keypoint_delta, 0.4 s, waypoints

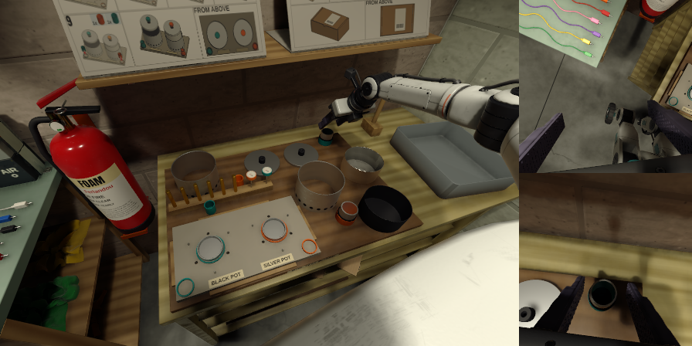R 267 473 695, -16 82 55, 96 0 28, 64. L -446 171 13, 0 100 0, 63 0 78, 128. Base. Head -26 47. Camera 1329, 0 73 68, 100 0 0

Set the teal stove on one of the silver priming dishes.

R500540498 B500500500
